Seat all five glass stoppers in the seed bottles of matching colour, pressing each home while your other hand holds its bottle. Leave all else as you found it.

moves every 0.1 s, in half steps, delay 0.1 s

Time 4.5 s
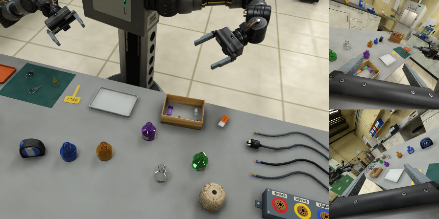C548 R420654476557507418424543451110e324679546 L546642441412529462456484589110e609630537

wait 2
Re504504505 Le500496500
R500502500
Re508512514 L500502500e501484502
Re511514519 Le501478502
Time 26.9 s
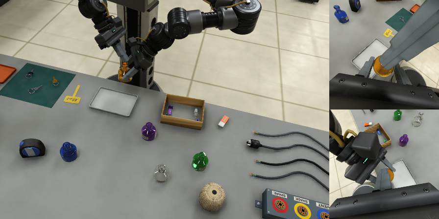C548 R477658446551581473453500412000e391609497 L473675446435574484476500597054e579614464

R498504501
R498512501
R500514500
hold
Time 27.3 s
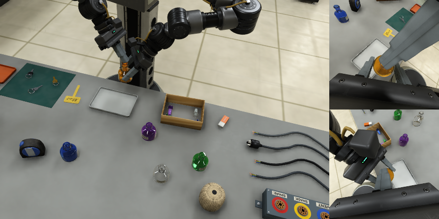C548 R477659446551581473453500412000e390609497 L473675446435574484476500597054e579614464

hold
L498494501
hold
R500508503
R501514502
R501518502
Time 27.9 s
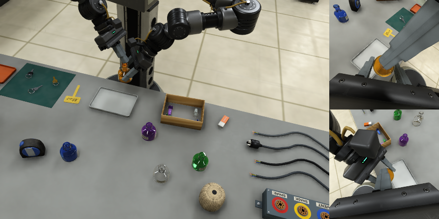C548 R477659446551581472453500412000e390610497 L473676446435574484476500597054e579614464

R501522502
R501520502
hold
R500516500
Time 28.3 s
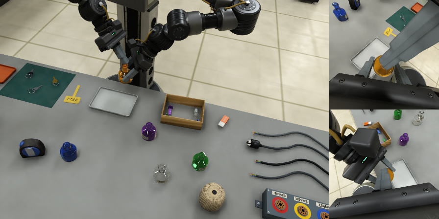C548 R477661446552581472453500412000e390611497 L473677446435575484475499597054e579614464

hold
hold
R501500502
R500484503500500503536
R494470502
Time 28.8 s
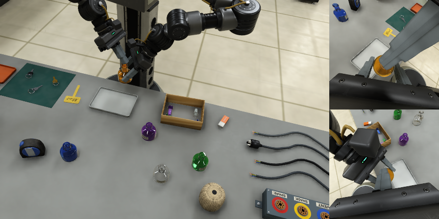C548 R477660446551581472453500412000e390610497 L472676446435574484476500597054e579614464

R488460501
R478460501
R476470500 L500502497
R483484500 L498504484
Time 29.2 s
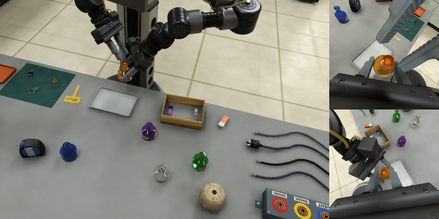C548 R474653446551581472453499412036e388605497 L473675446435574484476500597054e579614464

R493494500 L494506465
L491508437500494497500
L488512412500484497500
L485514395500478497500
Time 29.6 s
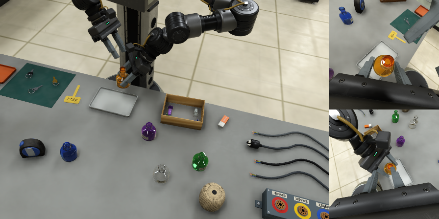C548 R472651446551582472453499412036e387604498 L471676436436575482473500596054e577615462

L483514389499474498500e457500467
Re504504499 L484512386499474498500
L484514383499472498500
L484514383500472500500
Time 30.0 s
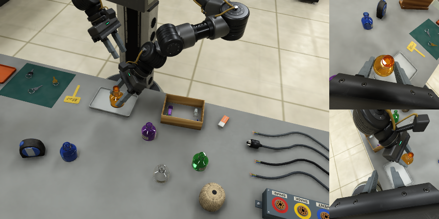C548 R472651446551582472453499412036e387604497 L468680413441576472457500590054e567615455

L485514385498472501500
L485514385497474500500
L485516385497472500500
L486524392498472501500e430514475
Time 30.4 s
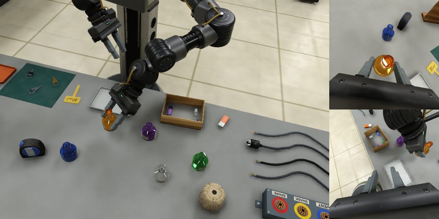C548 R472651446551582472453499412036e387605497 L465683388447576461440500580054e555618448

L487538403497474502500e429518477
L492552431496480501500
L497558465497486500500
L502546489
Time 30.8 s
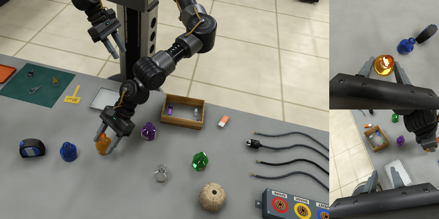C548 R472651446551581472453499412036e387605497 L462692371454575452428500569054e541622444

L502530499498498501520
L501512502
hold
L500500500
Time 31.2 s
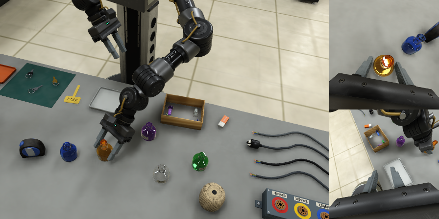C548 R472651446551582472453499412036e387605497 L463698370454574451427500568069e539626444

hold
hold
hold
R498500501502500496500 L504482505
R496502501503500493500 L507464510502498499500
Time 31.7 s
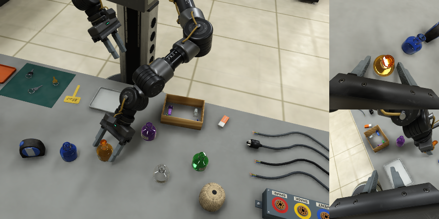C548 R472651446551581472453500412036e387605497 L463698370454574451427500568074e539627444

R493504500502502486500 L516438518509496499500
R491506501503502480500 L526426528516492498460
R488508501505500476500 L548430546525488497460
R487508499506500474500 L570448563531484495460
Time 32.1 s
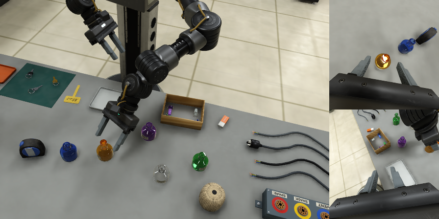C548 R471652446559576474452507412036e382610498 L467685375457578455424495565073e543620444

R488508501507500473500 L587472573534482495460
R488510501509500471500 L592486576533482494468
R486510501509500471500 L594496578534480493500
R486508501509500471500 L594502578533480491500
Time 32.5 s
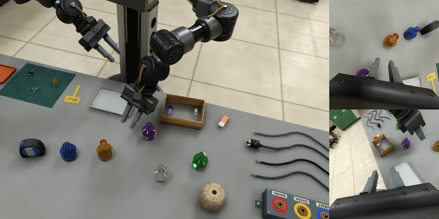C548 R468654446574564478455521413036e373621501 L485679390465588468416485552021e556612448

R486508501509500471500 L593504581532480489500
R486508501509498471500 L596506581532480489500
R488506501507498475500 L596508578532478489500
R490504500505498479500e490522507 L592512576531478488500e542460531
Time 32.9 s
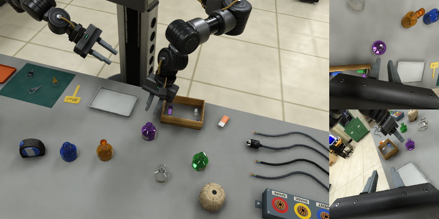C548 R465656446585549482462535415036e368632505 L504680406474595484408481535021e567610455

R493504500504500485500e497530510 L588518574528480487500e535452531
R492504503505500489500 L578524567525482487500e530466525
L551532547519486489500e513494511
R499500498 L524532520513492493500e502502499
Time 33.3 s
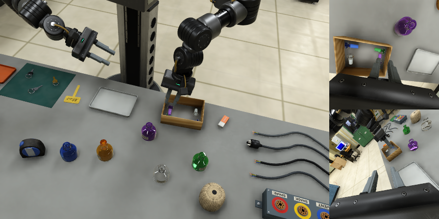C548 R464657446590541484466542416036e366639507 L522684420484599499403485518021e575604461

L507524507508496497500
hold
hold
L501498502
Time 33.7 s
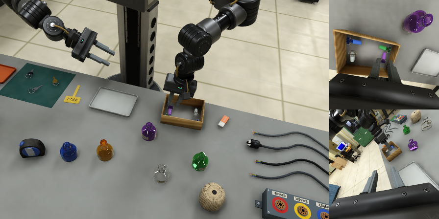C548 R464657446590541484466542416036e366639507 L523688422486599503402486515021e575604461

hold
hold
hold
hold
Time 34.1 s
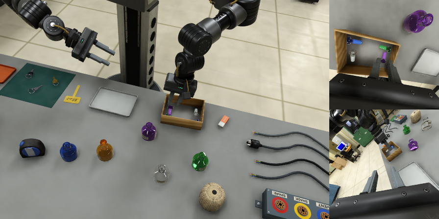C548 R464657446590541484466542416036e366639507 L523688422486599503402486515021e575604461

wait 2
L496516501500504500500
L494534502500508500500
L491548501
L491554501500504500500
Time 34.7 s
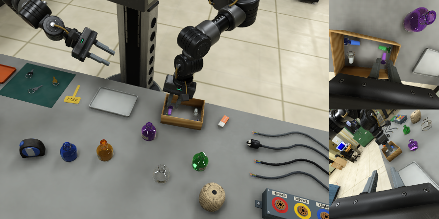C548 R464657446590541484466542416036e366639507 L523691422486599503403486518021e574605460

L494548502
L497532502
L497514502
L498504501
